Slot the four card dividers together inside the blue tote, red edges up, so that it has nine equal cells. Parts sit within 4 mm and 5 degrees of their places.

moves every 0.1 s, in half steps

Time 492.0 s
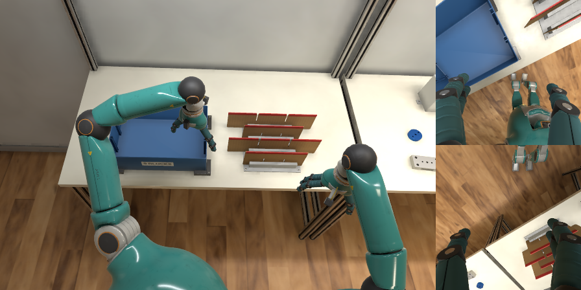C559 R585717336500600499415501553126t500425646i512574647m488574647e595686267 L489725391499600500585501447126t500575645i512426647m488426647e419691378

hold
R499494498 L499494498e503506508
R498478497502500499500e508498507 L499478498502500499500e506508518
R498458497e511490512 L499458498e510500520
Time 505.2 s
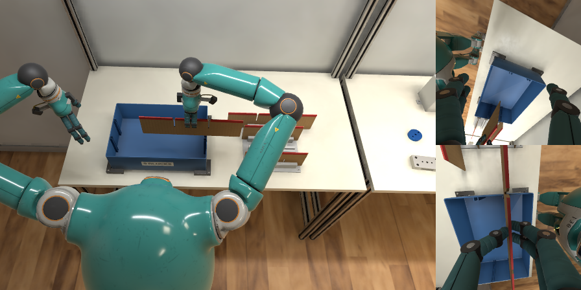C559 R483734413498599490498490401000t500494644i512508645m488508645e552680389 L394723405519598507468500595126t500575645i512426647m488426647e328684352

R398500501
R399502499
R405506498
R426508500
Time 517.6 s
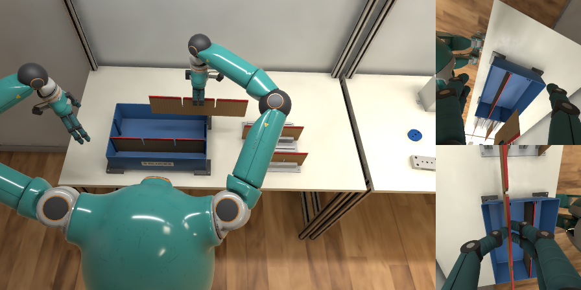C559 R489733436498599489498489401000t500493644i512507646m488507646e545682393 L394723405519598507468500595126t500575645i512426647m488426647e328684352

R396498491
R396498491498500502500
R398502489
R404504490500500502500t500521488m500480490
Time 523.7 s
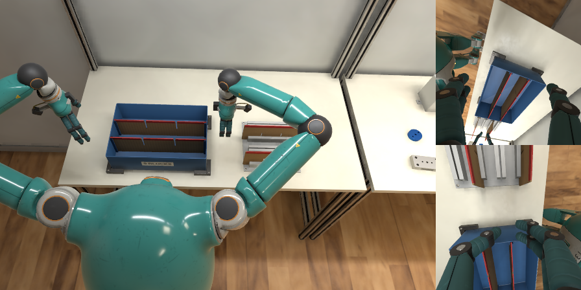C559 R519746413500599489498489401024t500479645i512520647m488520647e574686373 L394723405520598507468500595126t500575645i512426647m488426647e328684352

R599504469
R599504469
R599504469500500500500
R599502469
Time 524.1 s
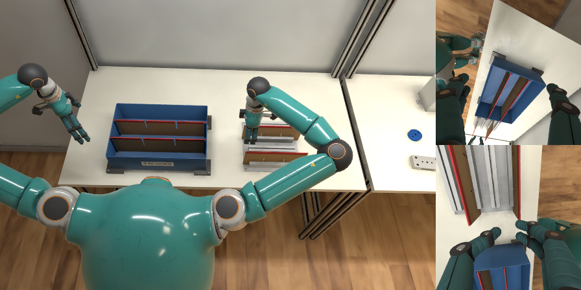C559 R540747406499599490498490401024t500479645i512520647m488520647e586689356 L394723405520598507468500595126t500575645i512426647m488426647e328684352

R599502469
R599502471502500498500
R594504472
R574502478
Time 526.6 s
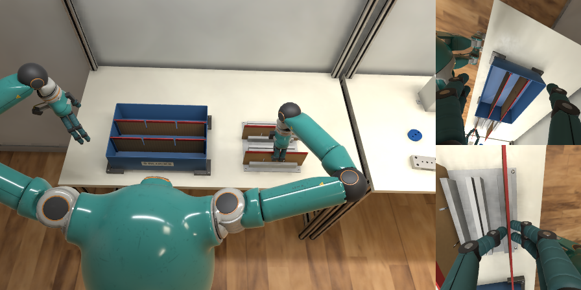C559 R566766399500600490498490400003t500490645i512509646m488510646e594694336 L394723405519598507468500595126t500575645i512426647m488426647e328684352

Rt500505500i500495500m500496500
Rt500503500m500496500
Rt500504498i500497499m500497499
Rt500513493i500490495m500491496
Rt500522487i500484491m500484492
Rt500524485i500481490m500482490
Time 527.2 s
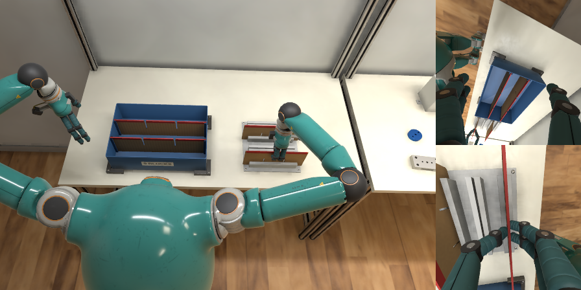C559 R566766399500600490498490400000t500493645i512507646m488507646e594694336 L394724405519598507468500595126t500575645i512426647m488426647e328684352

Rt500524486
R500498500
R500492500
R500476500
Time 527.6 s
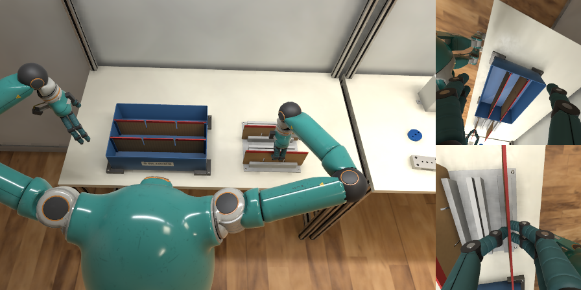C559 R566765399500600490498490401000t500493645i512507646m488507646e594694336 L394724405519598507468500595126t500575645i512426647m488426647e328684352

R500458500
R500436500
R500418500
R500406500
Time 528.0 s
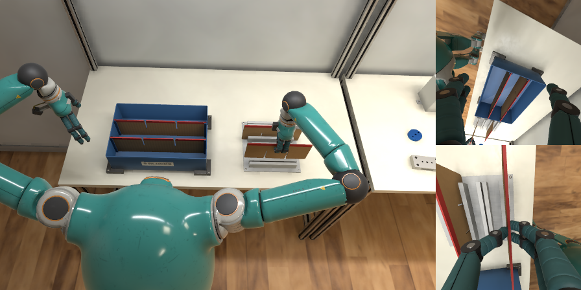C559 R566750399500600491498491400000t500493645i512507646m488507646e593693335 L394723405519598507468500595126t500575645i512426647m488426647e328684352

R500404498
R500420498
R500444500
R500472500
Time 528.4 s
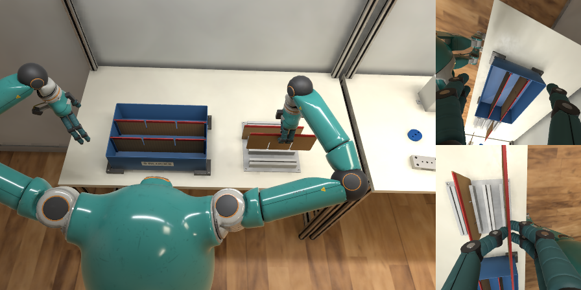C559 R566734399500600491498491400000t500493645i512507646m488507646e593691336 L394724405519598507468500595126t500575645i512426647m488426647e328684352

R500492500
hold
hold
R478500504500492500500
R455500509500484500500
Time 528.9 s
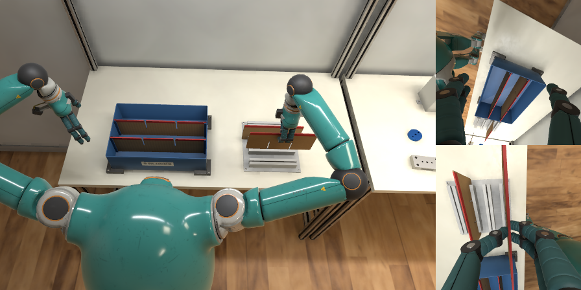C559 R564734399500600490500490400000t500493645i512507646m488507646e592691337 L394723405519598507468500595126t500575645i512426647m488426647e328684352

R429500516498474500500
R412500520498466502500
R402502521500464502500
R399502519500464502500
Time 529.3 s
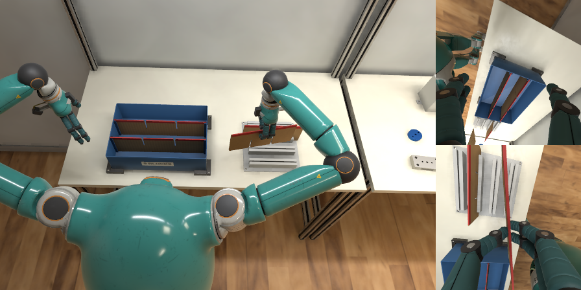C559 R546734403502599490523490403000t500493645i512507646m488507646e589690350 L394724405519598507468500595126t500575645i512426647m488426647e328684352

R399500519498464502500e464490578
R401500519498464502500e458488577
R401500519500464502500e452490578
R401500519500462502500e444494578
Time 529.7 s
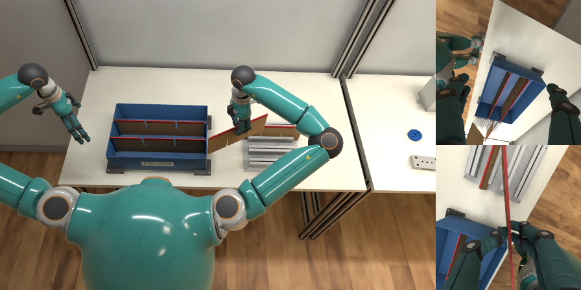C559 R524734407504599490549489413000t500493645i512507646m488507646e580688367 L394724405519598507468500595126t500575645i512426647m488426647e328684352

R400498521500462502500e438494577
R402502521498464502500e431494574
R402502521498464502500
R401500519500464502500
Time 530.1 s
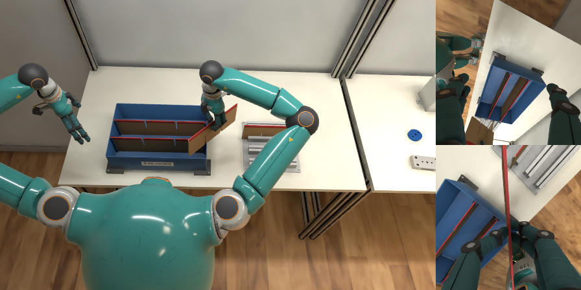C559 R502735411506599490571489431000t500493645i512507646m488507646e565687384 L394724405519598507468500595126t500575645i512426647m488426647e328685352

R399498519500464502500
R399502519500464502500
R401502519500464502500t500522487i500481490m500482491
R402500521500464502500
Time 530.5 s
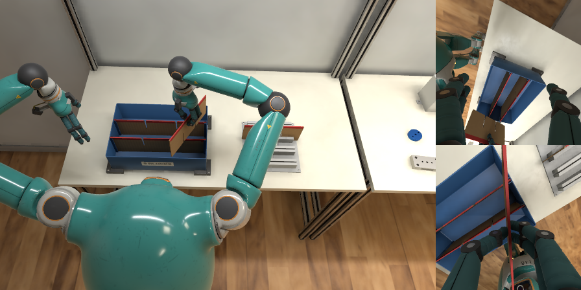C559 R480735415508599491588489453000t500493645i512507646m488507646e546687396 L394723405519598507468500595126t500575645i512426647m488426647e328684352

R401500519500462502500e405498530
R401500519500462502500e404498522
R399500519500464502500e401490513
R401504519498466502500e402488505
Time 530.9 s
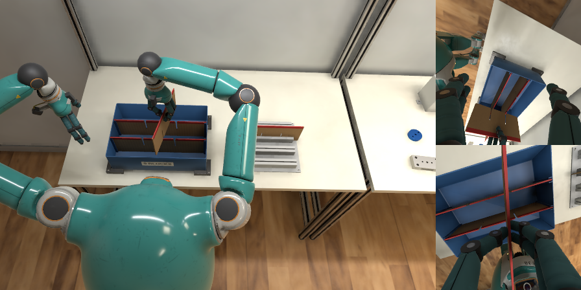C559 R458735420509599493597490480000t500493645i512507646m488507646e524686401 L394723405519598507468500595126t500575645i512426647m488426647e328684352

R413502517500468502500e411492499
R427504514500474502500
R443510512500486502500
R457512509502496502500
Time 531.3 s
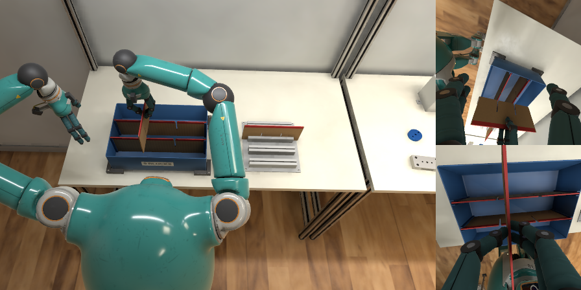C559 R442736423509599493600491498000t500493645i512507646m488507646e506687401 L394724405519598507468500595126t500575645i512426647m488426647e328684352

R476510505
R492506501
hold
hold
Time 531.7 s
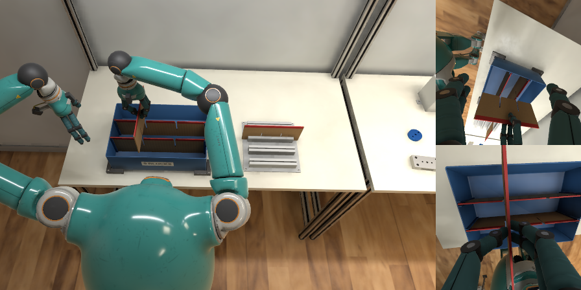C559 R438737423509599494600491498000t500493645i512507646m488507646e503687400 L394723405519598507468500595126t500575645i512426647m488426647e328684352

hold
hold
hold
R498508500
R498514500
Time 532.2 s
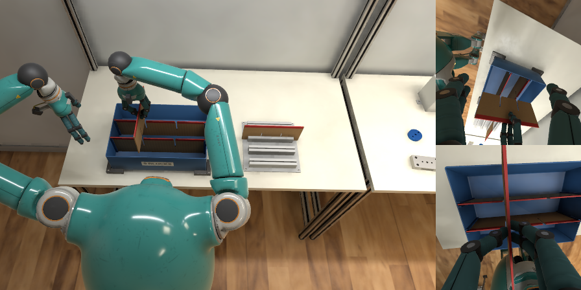C559 R438739424509599494600491498000t500493645i512507646m488507646e503688401 L394723405519598507468500595126t500575645i512426647m488426647e328684352

R498518500
R500518500
R500516502502500502500
R500512504504500502500
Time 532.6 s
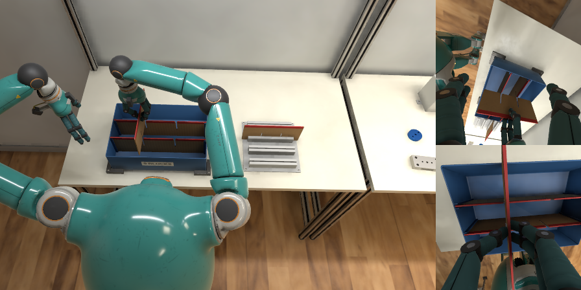C559 R438742424508600496600492498000t500493645i512507646m488507646e504690401 L394724405519598507468500595126t500575645i512426647m488426647e328684352

R500510500506500499500
R500512496506500499500
R500514496506500499500
R500518496504500500500
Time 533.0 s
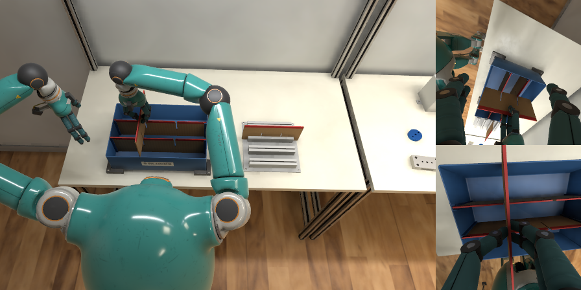C559 R438745423509600500600491498000t500493645i512507646m488507646e505690402 L394723405519598507468500595126t500575645i512426647m488426647e328684352

R500524498
R500532498
R500536500
R500538500
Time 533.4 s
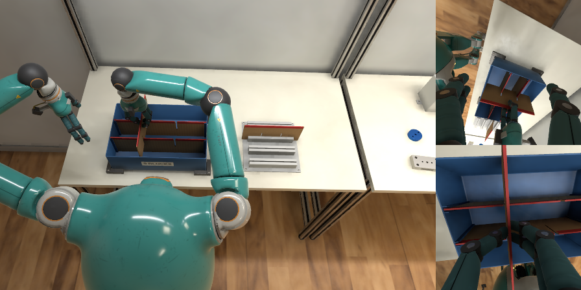C559 R438752423509600500600491498000t500493645i512507646m488507646e505693403 L394724405519598507468500595126t500575645i512426647m488426647e328684352

R500538500
R500538500
R500538502
R500538502
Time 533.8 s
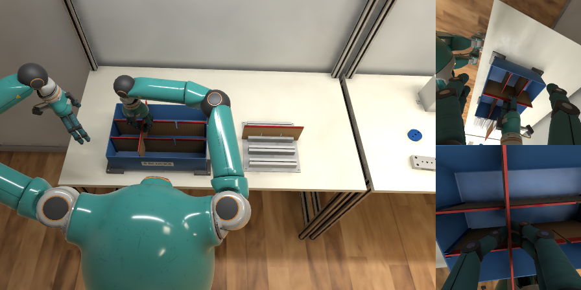C559 R438760423509600500600491498000t500493645i512507646m488507646e505697404 L394723405519598507468500595126t500575645i512426647m488426647e328684352

R500536500
R500532500
R500526500
R500518502t500522488i500480489
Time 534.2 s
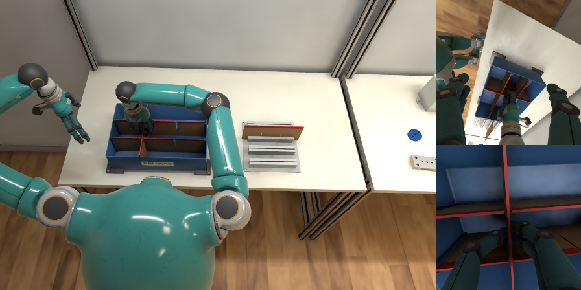C559 R438767423509600500600491498000t500493645i512507646m488507646e505701405 L394723405519598507468500595126t500575645i512426647m488426647e328684352

R500510502
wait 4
R500502500t500511495i500490495m500491496
R500500500t500501500i500499500m500499500
Rt500499500i500501500m500501500
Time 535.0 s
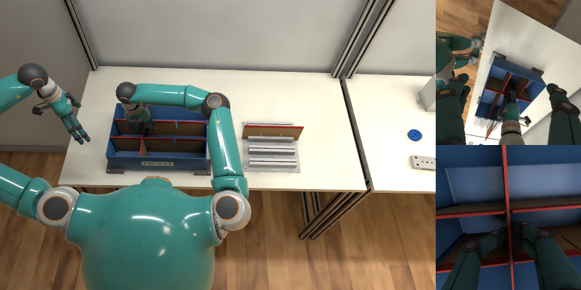C559 R438767423509600500600491498000t500492645i512508646m488508646e505701405 L394724405519598507468500595126t500575645i512426647m488426647e328684352

R500498502t500497500i500502500m500503500
R500478500t500496499i500503499m500503499
R500452500t500492500i500508500m500508500
R502424500t500489500i500510500m500509500
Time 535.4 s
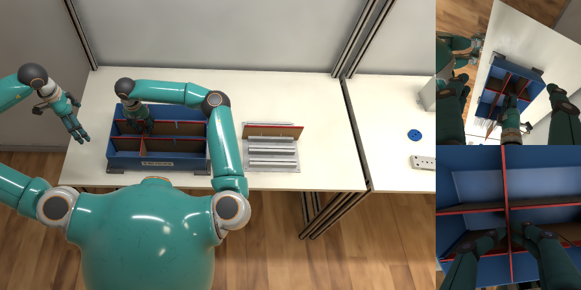C559 R438760423509600500600491498010t500486645i512513646m488513646e506699404 L394723405519598507468500595126t500575645i512426647m488426647e328684352

R508414499500502500500m500508501
R530428501500508500500t500495500
R555454502500514500500
R573478504500524500500i500501500
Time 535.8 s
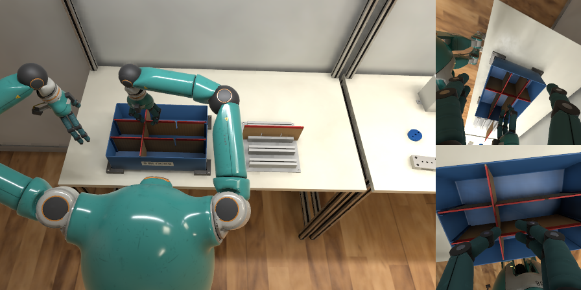C559 R447746423508600500599492490023t500479645i512519646m488519647e512691403 L394724405520598507468500595126t500575645i512426647m488426647e328684352

R585494503498534500500m500501500e578486496
R597502504498538498500
R603502505500538498500
R605500505500538500500
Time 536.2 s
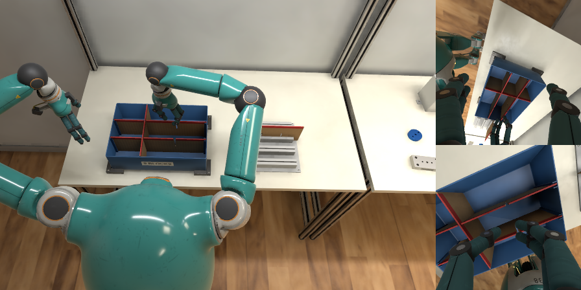C559 R468746424508600498592492463024t500479645i512519646m488520647e531689401 L394723405520598507468500595126t500575645i512426647m488426647e328684352

R607502505498538500500
R607502507498538498500
R607502505498538498500
R607502505500538500500
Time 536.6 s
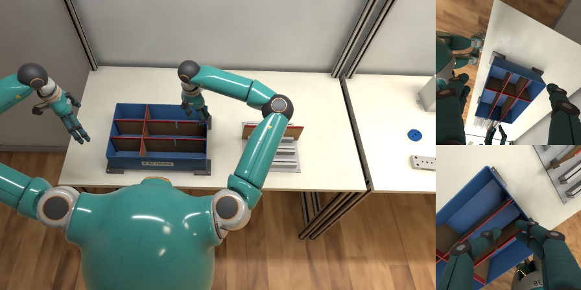C559 R491747425507600494578491438024t500479645i512520646m488520647e551690394 L394723405520598507468500595126t500575645i512426647m488426647e328684352

R607502505500536500500e577498451
R607502505498536498500e569498450
R607502505498538498500e563504451
R607504507500538500500e559506449
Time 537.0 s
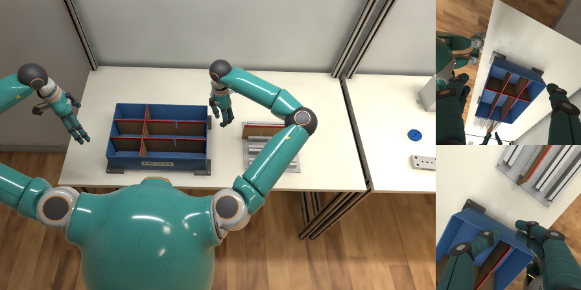C559 R515747426505600492557490418024t500479645i512520646m488520647e567690383 L394724405520598507468500595126t500575645i512426647m488426647e328684352

R607500507500538500500e555502446
R607502505500538498500
R607502505500538498500
R607500505500536500500
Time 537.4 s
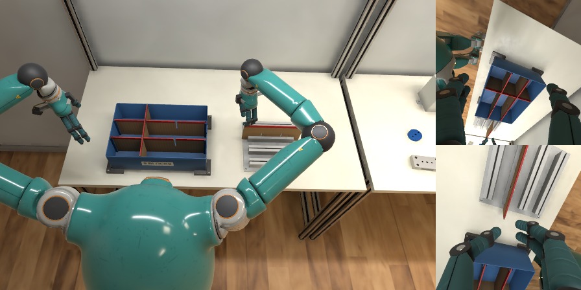C559 R539747427503600491531491405024t500479645i512520646m488520647e578691372 L394723405520598507468500595126t500575645i512426647m488426647e328684352

R607502505500536500500
R605502505500538498500
R599502505500536498500
R579502504500528500500
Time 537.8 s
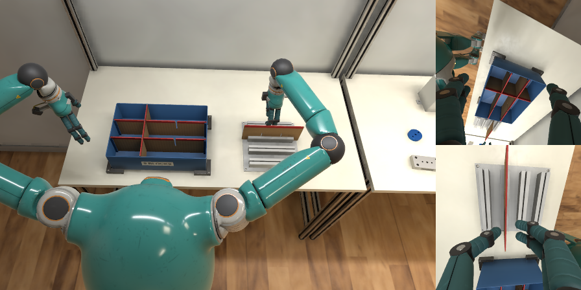C559 R561748428500600490504490401024t500479645i512520646m488520647e584693363 L394723405520598507468500595126t500575645i512426647m488426647e328684352

R557500502500518500500
R528500501500510498500
R508500501
Re494494501
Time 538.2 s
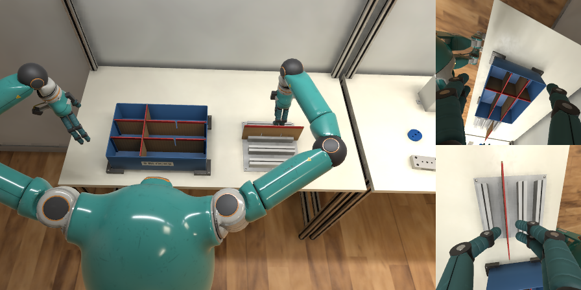C559 R567748428500600490498490401024t500479645i512520646m488520647e585694362 L394723405519598507468500595126t500575645i512426647m488426647e328684352

hold
hold
L500500500
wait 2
R500516500
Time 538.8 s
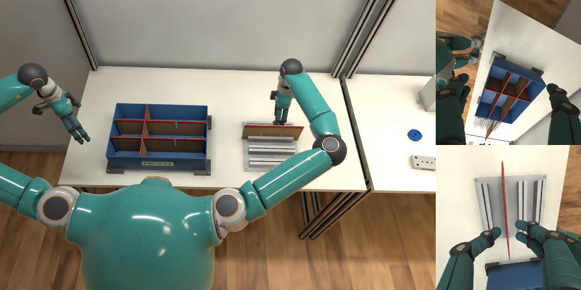C559 R566748428500600490498490401024t500479645i512520646m488520647e585693362 L394723405519598507468500595126t500575645i512426647m488426647e328684352

R500534500
R500546500
R498552502t500503500i500497500m500496500
R498552502t500504500i500496500m500495500
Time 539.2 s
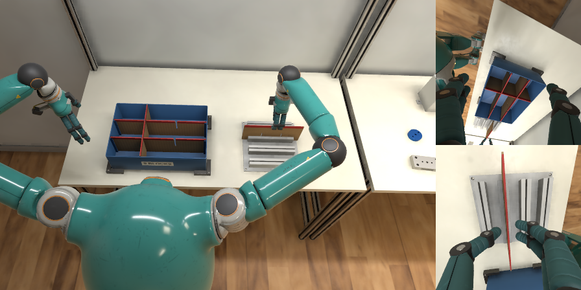C559 R566757429500600490498490401023t500480645i512519646m488519647e586695362 L394723405519598507468500595126t500575645i512426647m488426647e328684352

R500546500t500504500i500496500m500495500
R500538500t500501500i500499500m500499500
R500532500t500506498i500496499m500495498
R500518500t500502500i500498500m500499500
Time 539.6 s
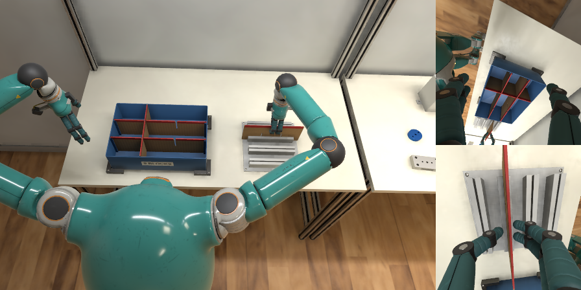C559 R566766429501600490498490401015t500484645i512516646m488515646e586698363 L394723405519598507468500595126t500575645i512426647m488426647e328684352

R500506500500500502500t500504499i500497499m500496499
Rt500509497i500493498m500492498
Rt500503501i500497501m500496501
Ri500498501
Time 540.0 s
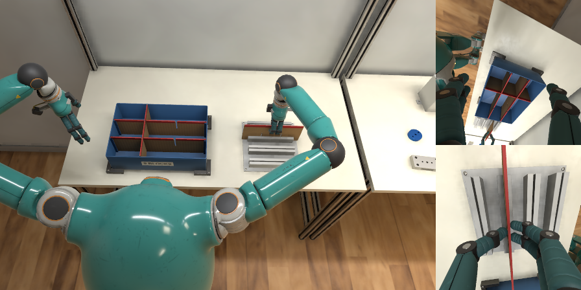C559 R566767429500600490498490401002t500491643i512510645m488509645e586698363 L394723405519598507468500595126t500575645i512426647m488426647e328684352

Rt500495502i500498501m500503501
Ri500496500m500503500
Ri500496500
Ri500496500
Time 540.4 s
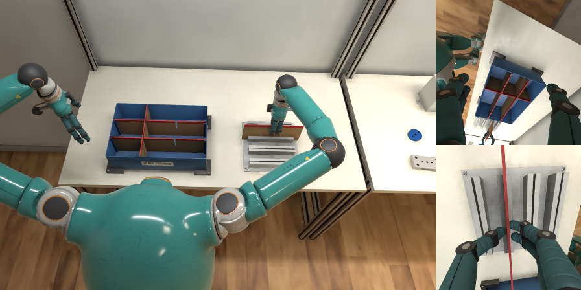C559 R566767429500600490498490401007t500486645i512508647m488512646e586698363 L394723405519598507468500595126t500575645i512426647m488426647e328684352

Rt500504499i500498499m500497499
Rt500513495i500491496m500490496
Rt500521490i500485492m500483493
Rt500521488i500483490m500483492
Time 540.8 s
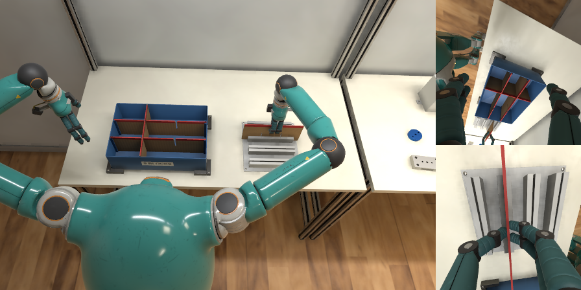C559 R566767429500600490498490401000t500492643i512506646m488507644e586698363 L394723405519598507468500595126t500575645i512426647m488426647e328684352

R500498500i500481490
R500496500
R500484500i500482491
R500468500t500519490
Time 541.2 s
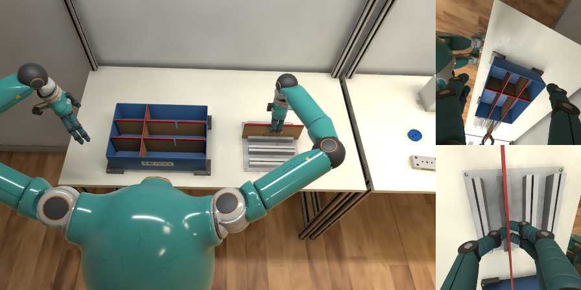C559 R566764428500600490498490401000t500492643i512506645m488506644e586698362 L394723405519598507468500595126t500575645i512426647m488426647e328684352

R500446500
R500426500
R500410500e494472501
R500402498e488470501
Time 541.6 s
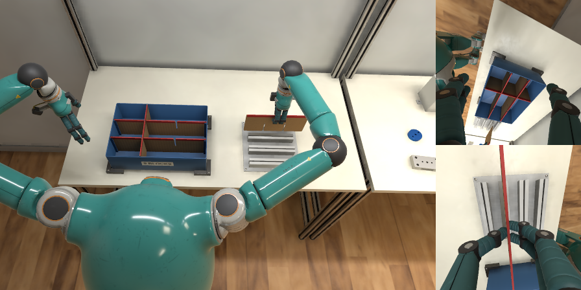C559 R566747429500600491498491400000t500492643i512506645m488507644e585694362 L394723405519598507468500595126t500575645i512426647m488426647e328684352

R498410498e488474505
R500434500e490484505
R500458500
R500484500
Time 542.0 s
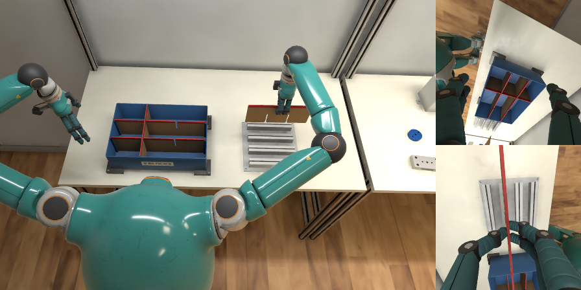C559 R566734429500600490498490400000t500492643i512506645m488507644e583690362 L394724405519598507468500595126t500575645i512426647m488426647e328684352

hold
R500500500
hold
R492500499500494500500
R476500499500488500500
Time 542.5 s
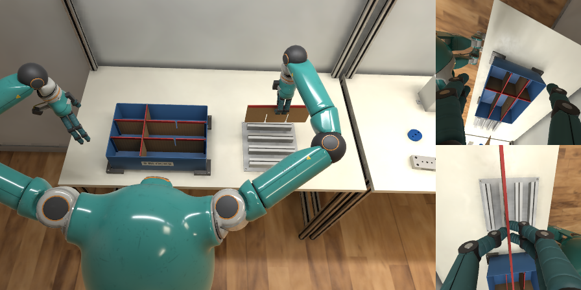C559 R565734428500600490501490400000t500492643i512506645m488507644e583689363 L394723405519598507468500595126t500575645i512426647m488426647e328684352

R458500499500480500500
R439500498498472500500
R427500496498466500500
R425500496498464502500
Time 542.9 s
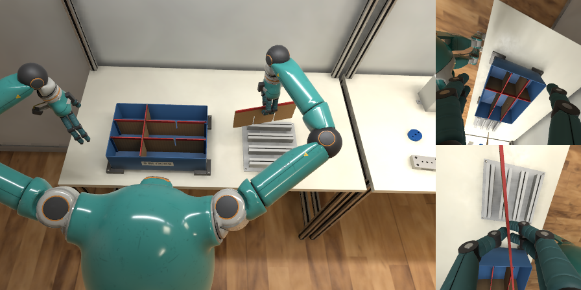C559 R551734428502599489523489403000t500492643i512506645m488507644e581689366 L394723405519598507468500595126t500575645i512426647m488426647e328684352

R425500496498464502500
R425500496500462502500e479490526
R425500496500462502500e477490527
R425500496498464502500e473494531
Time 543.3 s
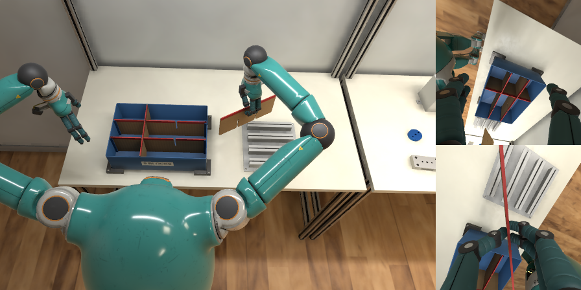C559 R535734427504599489549489414000t500492643i512506645m488507644e577687372 L394724405519598507468500595126t500575645i512426647m488426647e328684352

R423502496498464500500e470498535
R425500496500464500500e467494534
R425502496498464502500e465494534
R425500494498464502500
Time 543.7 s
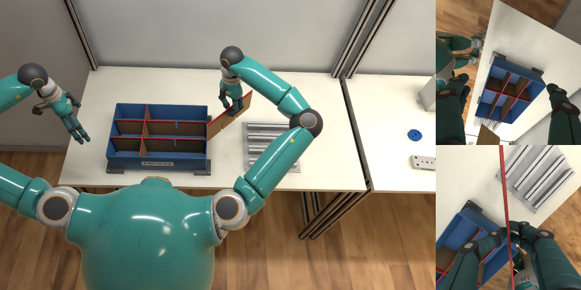C559 R518735426506599489571488431000t500492643i512506645m488507644e569686379 L394724405519598507468500595126t500575645i512426647m488426647e328684352

R425500494498464502500
R425498496500464502500
R425502496500464502500
R425500496498464502500
